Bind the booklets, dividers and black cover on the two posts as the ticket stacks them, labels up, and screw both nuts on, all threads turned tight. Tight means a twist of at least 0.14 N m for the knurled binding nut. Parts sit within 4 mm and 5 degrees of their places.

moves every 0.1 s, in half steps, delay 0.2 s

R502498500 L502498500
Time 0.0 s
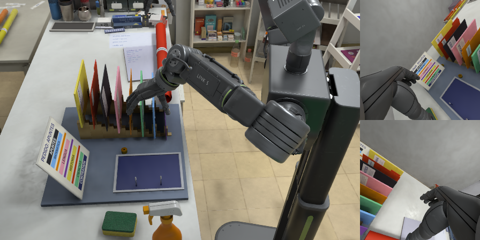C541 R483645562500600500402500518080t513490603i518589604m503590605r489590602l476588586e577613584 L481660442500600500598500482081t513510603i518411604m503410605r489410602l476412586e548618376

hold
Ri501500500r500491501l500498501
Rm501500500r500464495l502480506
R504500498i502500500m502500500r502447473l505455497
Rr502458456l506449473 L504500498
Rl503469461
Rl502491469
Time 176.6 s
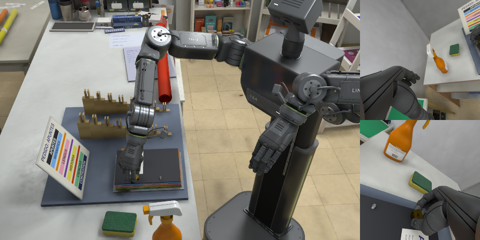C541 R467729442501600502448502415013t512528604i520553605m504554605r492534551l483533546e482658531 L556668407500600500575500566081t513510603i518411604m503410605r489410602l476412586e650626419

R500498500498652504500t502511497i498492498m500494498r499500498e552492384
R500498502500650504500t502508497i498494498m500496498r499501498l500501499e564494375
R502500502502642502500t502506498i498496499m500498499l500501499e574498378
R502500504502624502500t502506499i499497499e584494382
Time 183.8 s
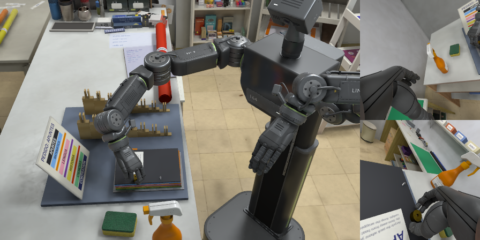C541 R467729441500600500569500427023t512521605i520558606m505557606r492534555l482533550e483679521 L556668407500600500575500566081t513510603i518411604m503410605r489410602l476412586e650626419

R500500504500596502500t501512497i499494498m500495498r500500499l501500499
R502498504500620502500t502520493i499491497m500491496r500500497l501500498
R504498504498630500500t504525489i498487495m499488494e494412550
R506498502496630500500t503522491m499489495l500500498
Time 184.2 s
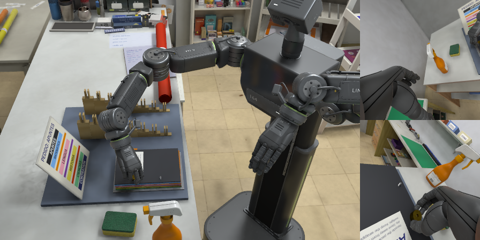C541 R466729441499600502540502408015t512526604i520554605m505553605r492534555l482533549e480674532 L556668407500600500575500566081t513510603i518411604m503410605r489410602l476412586e650626419

R506498502494624498500r500500498l500500498e517408493
R506498502496626500500t503520492m500490496r500500498e516446477
R504498502496636500500t504518494i498489497m500491497r500500498l501501498
R502498500498644504500t504516494i499491497m500492497r500500498
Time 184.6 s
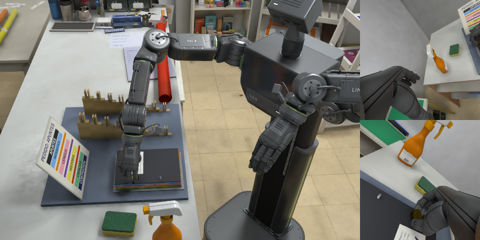C541 R467729442500600502470502405013t511527604i520553605m505552604r492533552l482533547e481660533 L556668407500600500575500566081t513510603i518411604m503410605r489410602l476412586e650626419

R500498500498650506500t504514496i499492498m500493498r500500498l500500498e533490410
R500498500498650506500t503511497i499493498m500495498r500500498l500500498e545492391
R500498500500650504500t502510497r500501498e560492378
R500498500502644504500t502509498i499495499m500497499l500501499e570498375
